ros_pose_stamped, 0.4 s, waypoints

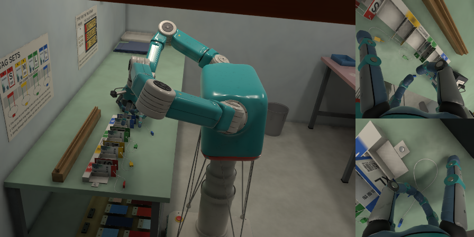R 427 -130 22, 15 4 -99, -97 -20 -15, 0, tips 0 -5 111, 83 0 119, 0 6 112, -85 0 117. L 434 125 186, 20 -18 -96, 98 -1 21, 12, tips 0 13 111, 95 0 110, 0 -13 111, -96 0 109. Base. Camera 227 1302 788, 0 -89 -46, -100 -5 8
right_pose: {position: {x: 0.4274, y: -0.1296, z: 0.0218}, orientation: {x: -0.772, y: 0.631, z: -0.043, w: 0.063}}
right_gripper: {position: 0.0000}
right_thumb: {thumb_x: 0.0000, thumb_y: -0.0054, thumb_z: 0.1115}
right_index: {index_x: 0.0827, index_y: 0.0000, index_z: 0.1189}
right_middle: {middle_x: 0.0000, middle_y: 0.0063, middle_z: 0.1118}
right_ring: {ring_x: -0.0850, ring_y: 0.0000, ring_z: 0.1173}
left_pose: {position: {x: 0.4344, y: 0.1252, z: 0.1861}, orientation: {x: 0.711, y: 0.690, z: 0.013, w: 0.135}}
left_gripper: {position: 0.0124}
left_thumb: {thumb_x: 0.0000, thumb_y: 0.0131, thumb_z: 0.1111}
left_index: {index_x: 0.0949, index_y: 0.0000, index_z: 0.1098}
left_middle: {middle_x: 0.0000, middle_y: -0.0127, middle_z: 0.1114}
left_ring: {ring_x: -0.0962, ring_y: 0.0000, ring_z: 0.1086}
base: {forward: 0.0000, left: 0.0000, turn_left: 0.000}

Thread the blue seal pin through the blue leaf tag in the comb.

right_pose: {position: {x: 0.4451, y: -0.1218, z: 0.0246}, orientation: {x: -0.783, y: 0.599, z: -0.086, w: 0.143}}
right_gripper: {position: 0.0001}
right_thumb: {thumb_x: 0.0000, thumb_y: -0.0006, thumb_z: 0.1082}
right_index: {index_x: 0.0778, index_y: 0.0000, index_z: 0.1213}
right_middle: {middle_x: 0.0000, middle_y: -0.0005, middle_z: 0.1072}
right_ring: {ring_x: -0.0807, ring_y: 0.0000, ring_z: 0.1195}
left_pose: {position: {x: 0.4342, y: 0.1251, z: 0.1861}, orientation: {x: 0.711, y: 0.690, z: 0.013, w: 0.135}}
left_thumb: {thumb_x: 0.0000, thumb_y: 0.0137, thumb_z: 0.1113}
left_index: {index_x: 0.0971, index_y: 0.0000, index_z: 0.1084}
left_middle: {middle_x: 0.0000, middle_y: -0.0126, middle_z: 0.1114}
left_ring: {ring_x: -0.0967, ring_y: 0.0000, ring_z: 0.1080}
base: {forward: 0.0002, left: 0.0000, turn_left: 0.000}
